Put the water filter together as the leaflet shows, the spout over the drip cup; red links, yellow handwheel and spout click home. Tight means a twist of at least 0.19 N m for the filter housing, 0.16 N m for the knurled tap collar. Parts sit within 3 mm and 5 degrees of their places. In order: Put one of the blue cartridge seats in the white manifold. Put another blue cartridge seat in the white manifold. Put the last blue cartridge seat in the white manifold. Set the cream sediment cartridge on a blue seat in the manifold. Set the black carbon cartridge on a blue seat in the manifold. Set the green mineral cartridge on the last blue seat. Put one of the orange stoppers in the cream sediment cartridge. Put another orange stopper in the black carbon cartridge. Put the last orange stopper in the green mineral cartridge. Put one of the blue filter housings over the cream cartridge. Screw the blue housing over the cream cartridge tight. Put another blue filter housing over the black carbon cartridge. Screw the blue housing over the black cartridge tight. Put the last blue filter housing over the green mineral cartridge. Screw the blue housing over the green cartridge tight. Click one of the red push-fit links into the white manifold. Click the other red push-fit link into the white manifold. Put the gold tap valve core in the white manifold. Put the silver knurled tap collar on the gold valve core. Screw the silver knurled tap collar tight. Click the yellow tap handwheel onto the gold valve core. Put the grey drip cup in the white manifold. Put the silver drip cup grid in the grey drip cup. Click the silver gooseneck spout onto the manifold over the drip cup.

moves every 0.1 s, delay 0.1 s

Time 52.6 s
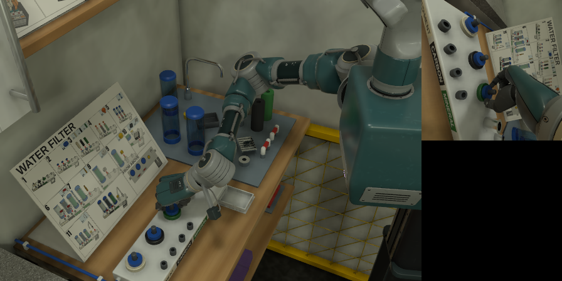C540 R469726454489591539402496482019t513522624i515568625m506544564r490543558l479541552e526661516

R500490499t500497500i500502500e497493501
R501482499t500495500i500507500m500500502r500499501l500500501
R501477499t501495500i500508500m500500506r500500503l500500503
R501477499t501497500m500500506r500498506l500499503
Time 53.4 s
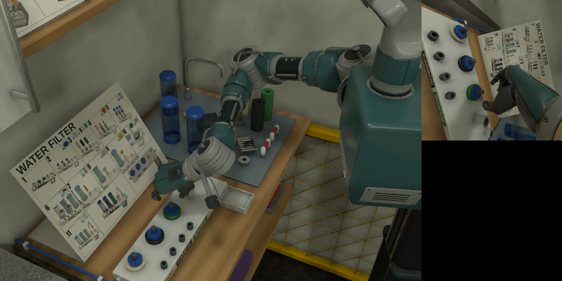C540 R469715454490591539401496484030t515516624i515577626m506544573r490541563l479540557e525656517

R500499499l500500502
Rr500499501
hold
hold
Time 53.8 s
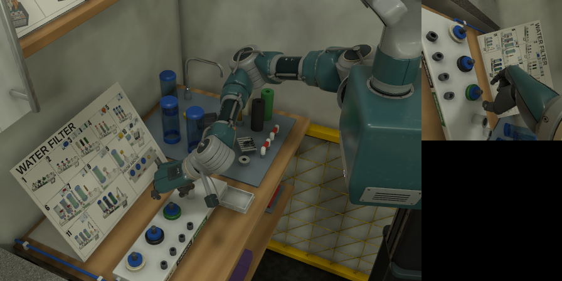C540 R469714454490591539401496484030t515515624i515577626m506544574r490540566l479539560e525656517

Rt500499500i500502500m500500501
Rt500494501i502509501m499501511
Rt500484501i505517501m498513533
Rt501477500i505523499m499544547
Rt501479498i506516499m501557537
Ri504510498m502540516
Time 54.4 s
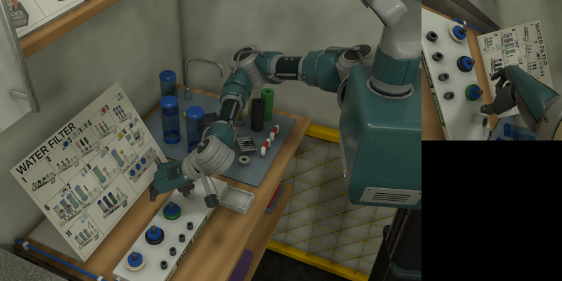C540 R469714454490591539401496484074t515496625i520600626m504570619r490540566l479539560e525656517

Rm502524501
Ri501503499
hold
hold
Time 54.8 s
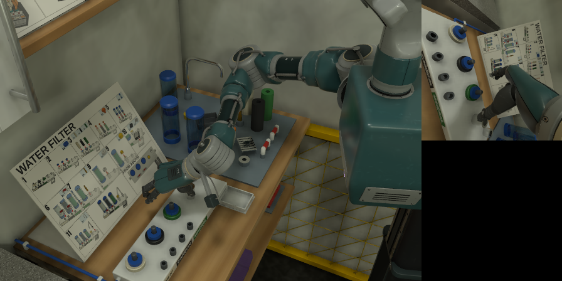C540 R469714454490591539401496484096t515488623i523605624m507605625r490540566l479539560e525656517

hold
R502488501t500510501i500494501m500494500
R505477504500502500500t500516501i500489501m500489500
R512471515499505500500t499515501i500489500m500488500e508483515
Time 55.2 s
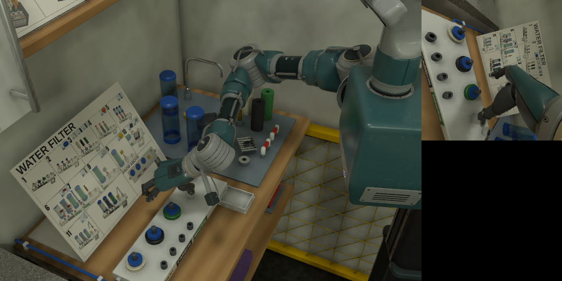C540 R469711455490591539401496484093t516494624i523601626m507602625r490540566l479539560e525655517

R521473526497509499500t499506500i500493499m500488500
R527481537496512499500t500505500i500493499m500495500
R531491541496513499500i500496500m500495500
R532496544496514499500t500502500i501500500m500499500
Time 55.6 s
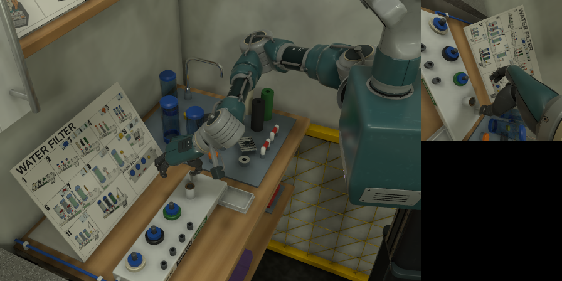C540 R480702470497593535400496501068t515506624i523588625m507590625r490540566l479539560e536648530

R531496544495515499500t500506500i500499500m500496500l500500499e546485528
R530496544495515500500t500501500i500498500m500498500l501500500e549481526
R530496544496514500500t500505500i500497500m500497500l500500499
R530497545496514500500t500498500i500499500m499500500l500500501
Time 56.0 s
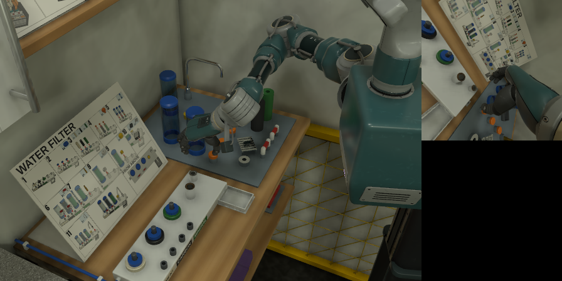C540 R491701486503596529402497519063t515509624i523587625m507587625r490540566l479539559e551643538

R529496546496515501500m500501500
R528496547496515501500t500497500m500501500
R527496546496515501500
R525496547496515502500
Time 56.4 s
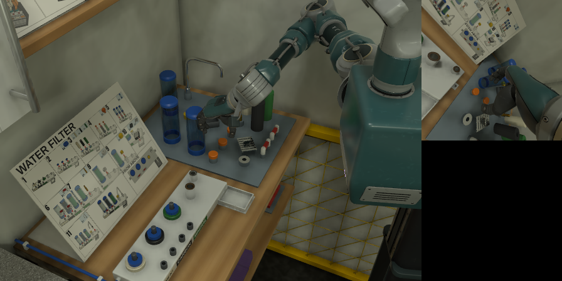C540 R505699509508597521409498542064t515507624i523587625m506587625r490540566l479539560e580632546

R524496548496514502500
R524496549496514502500
R523496550496515502500
R521496550496515503500e538485489
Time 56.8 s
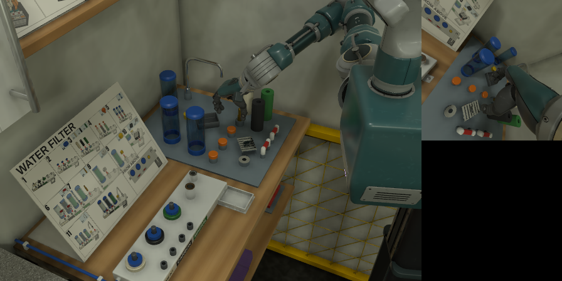C540 R513698527508599514419499558065t515507624i523587625m506587625r490540566l479539560e596624545

R519496551496515503500
R517495552497514503500
R516496552497514503500
R515496552497514504500
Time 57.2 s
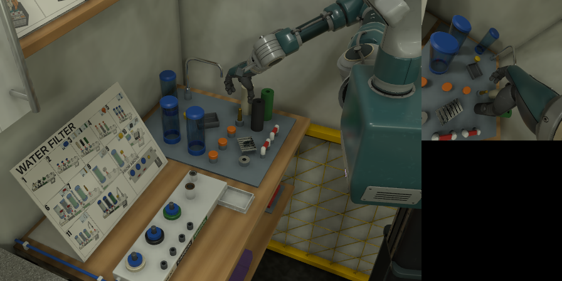C540 R522696552506600506435500576065t515507624i523587625m506587625r490540566l479539560e612617540

R515496552497515504500
R515496550498514504500
R514497547498513503500e505500498
R511504535499510502500e499505501
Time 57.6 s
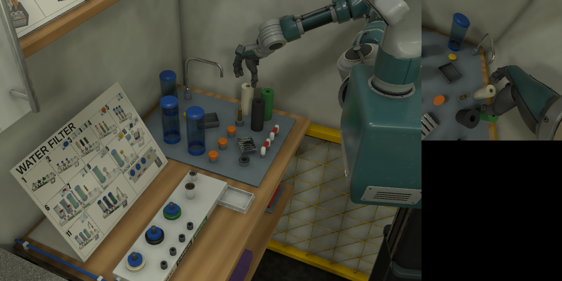C540 R528695573502600500451500587065t515507624i523587625m506587625r490540566l479539560e616615538

R507511522500507502500
R503514509
R501512502
R499506499500500500500
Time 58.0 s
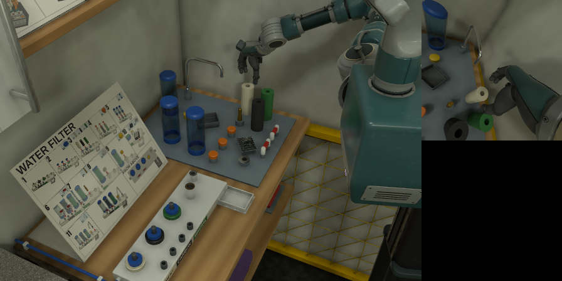C540 R529700580500600500457500590065t515507624i523587625m506587625r490540566l479539560e614617539

R500502498
hold
hold
hold
hold
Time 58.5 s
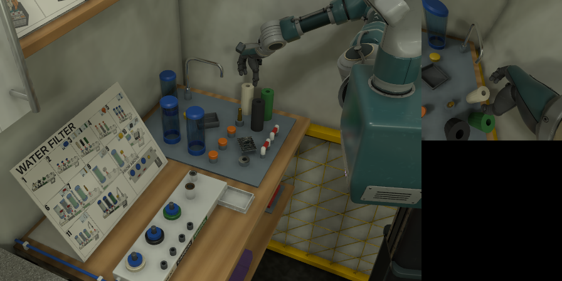C540 R529701579500600500457500590065t515507624i523587625m506587625r490540566l479539560e614617539

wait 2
R500508499t500505500i500495500m500495500
R500517499
R500521499t500505500i500495500m500495500
R500519499t500504500i500495500m500495500
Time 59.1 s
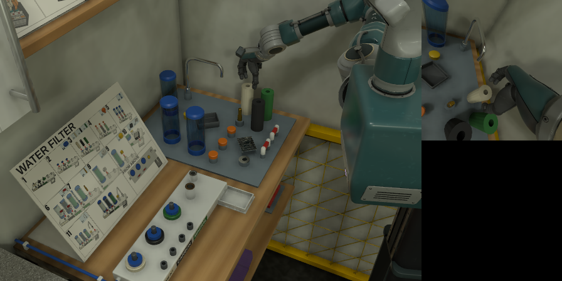C540 R529707580500600500457500590055t515512624i523582625m506582625r490540566l479539560e612618540

R500515499t500504500i500495500m500495500
R500511499t500504500i500495500m500495500
Rt500504500i500495500m500495500
R501501498t500504500i500495500m500495500
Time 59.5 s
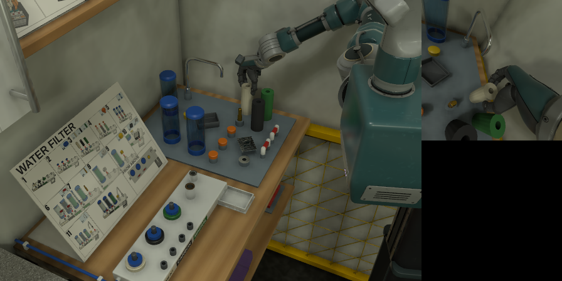C540 R529712580500600500457500590044t515516624i523576625m506576625r490540566l479539560e609619541

Rt500504500i500495500m500495500
Rt500504500i500495500m500495500
Rt500504500i500495500m500495500
Rt500499500i500500499m500495500
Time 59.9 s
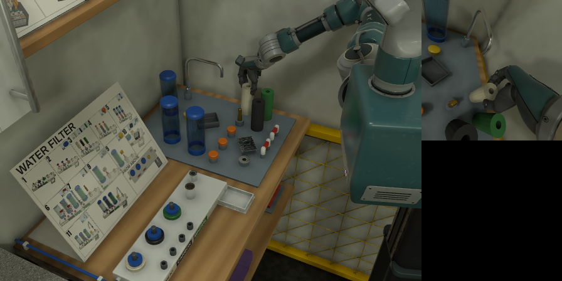C540 R529712580500600500457500590037t515519624i524571626m506571625r490540566l479539560e609619541

Rt500505499i500497499m500498499l500500499
Rt501517496i499492498m500494497r500501498l500500498
Rt502527493i499487497m500490496r500500497l501500497
Rt502521495i499490498m500492497r500500497
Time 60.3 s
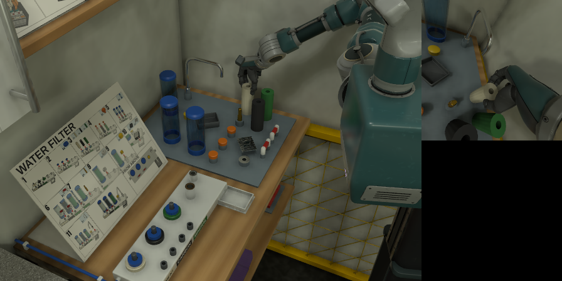C540 R529712580500600500457500590033t515521624i524570625m506569625r490540564l479539558e609619541

Ri499489498r500500497l501501497
Ri498488497m499491497r500500497
R500497499t502521495r500500497l500500498
R500487499i498487497r500500497l500500498
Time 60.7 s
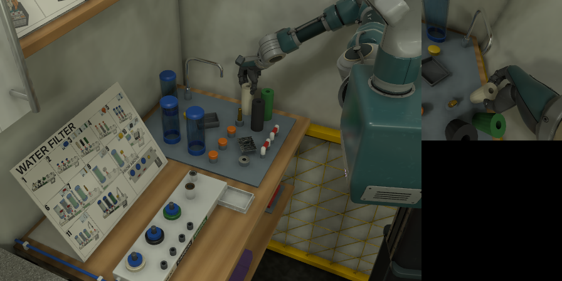C540 R529711580500600500457500590033t515521624i524570625m506568625r491540560l479540555e609619541

R500474498t503522495m500491497l500500498
R499460495501499500500t503523494r500501498l500501498
R496452489500498500500r499501498l500501498
R490453478500496500500t502524494i498486497m500490497e513496494
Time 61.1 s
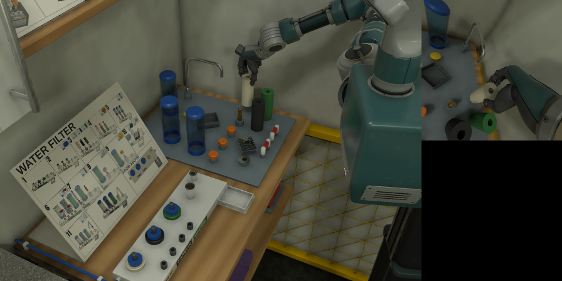C540 R528697578500600500456500590032t515522624i524570625m506568625r490541558l479541552e615616538

R485460467500493500500t503526492i498484495m500489496r499501499l500501499e508500496
R479474457500491500500t503528492l500501499e501501500
R477487451500490499500r500502499e493503504
R475495448500489500500m500489496e486506507
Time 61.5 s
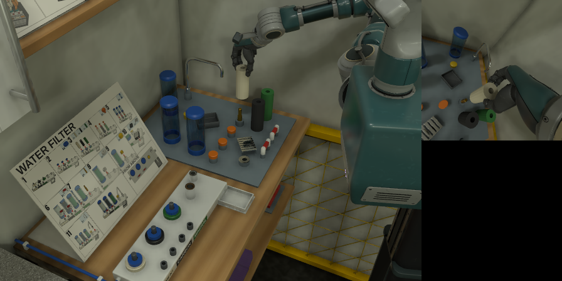C540 R520685561500600501446499584032t515522624i524570625m506568625r490542556l478542551e615616538

R475499448500489500500e483508509
R475500448499489500500
R475501448499489500500
R475501448500489500500
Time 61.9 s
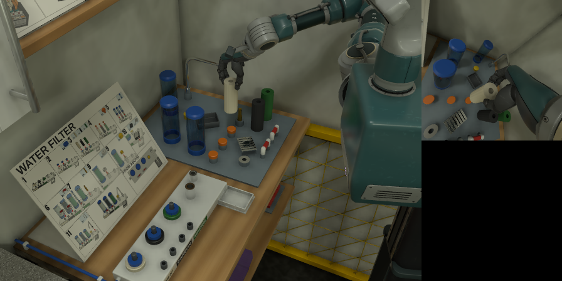C540 R511685543500600500434500575032t515522624i524569625m506568625r490543556l478542551e609619541

R475501447500489500500
R476500448500489500500
R476501448500489500500
R476500448500489500500
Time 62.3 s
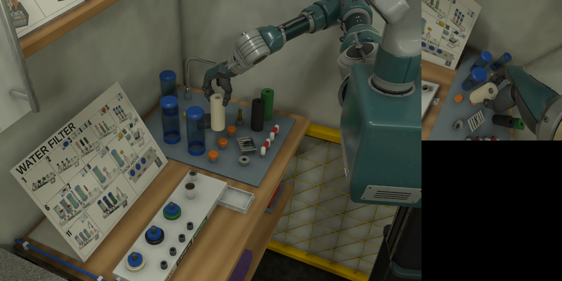C540 R501685521500600500423500564032t515522624i524569625m506568625r490543556l478542551e594624545

R476501448499489500500
R476500448499489500500
R476500448500489500500
R476500448500489500500
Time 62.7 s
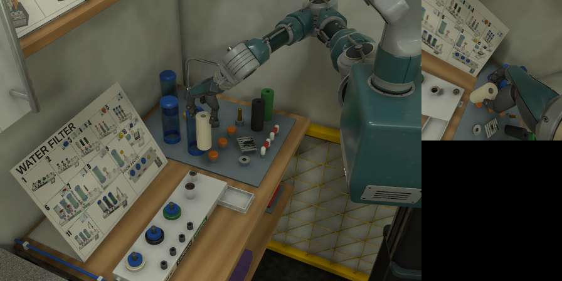C540 R489686497500600500413500549032t515522624i524569625m506568625r490543556l478542551e568634544

R476500448500489500500
R476500448500489500500e449513483
R477500448500489501500
R477500448500489501500
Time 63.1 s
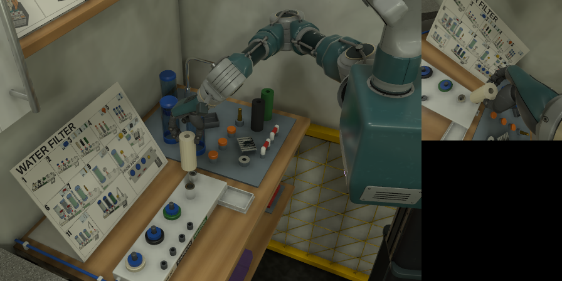C540 R480686478500600500407500537032t515522624i524569625m506568625r490543556l478542551e551639539

R477500448500489500500
R476501448500489500500
R476501448500490501500e460505469
R476500448500490501500e462502467
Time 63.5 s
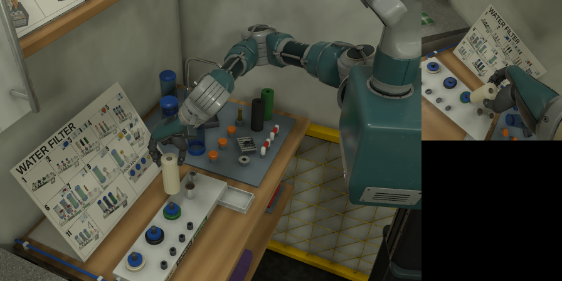C540 R468687453500600500402500520032t515522624i524569625m506568625r490543556l478542551e527644524

R476499448500489501500e465502465
R477500448500489500500e469503465
R477500449500489500500e471502462
R477500449500489501500e474501462
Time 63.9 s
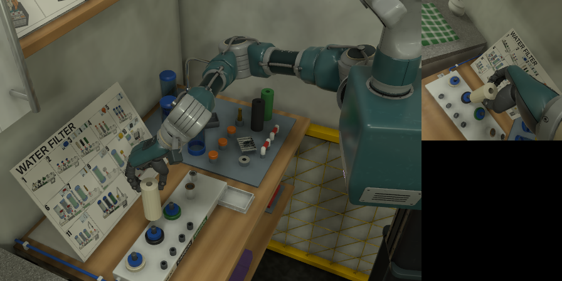C540 R458687432501600500400501504032t515522624i524569625m506568625r490543556l478542551e513645508

R478501452500490501500e478501464
R482506462499492501500
R488511473499494501500
R495513487
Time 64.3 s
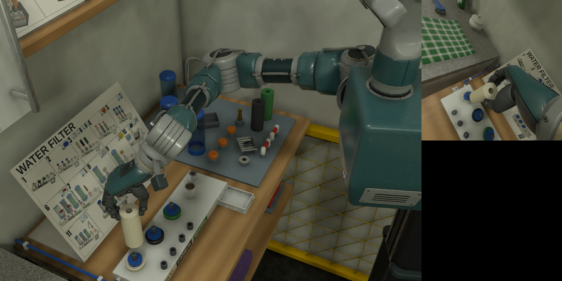C540 R450689416500600500400500493032t515522624i524569625m506568625r490543556l478542551e507645497

R499511495
R501507499
R501502499
hold
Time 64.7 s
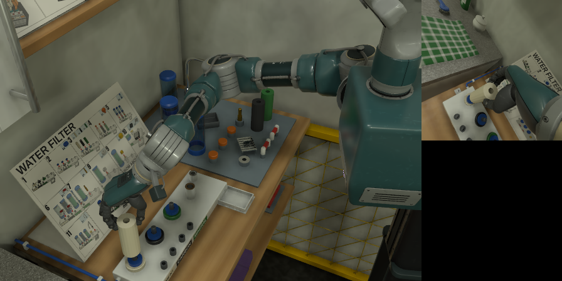C540 R449693414500600500400500491032t515522624i524569625m506568625r490543556l478542551e506648494

Rt504528491i497483495
hold
hold
R501504500499500498500
R501508500498500497500
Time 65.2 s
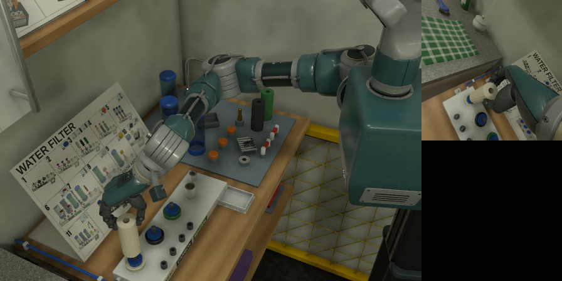C540 R449693414500600500400500491032t516522624i524570625m506568625r490543556l478542551e506648494

R501509500498500498500
R501508499
R501509499
R501511499
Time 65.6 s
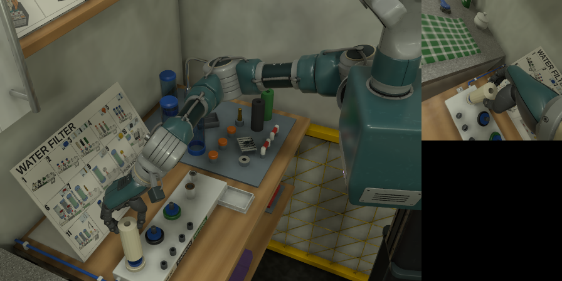C540 R449697414503600497400502491032t516522624i524570625m506568625r490543556l478542551e507651494

R501510499
R501508499
Rt503528492m500490497
hold
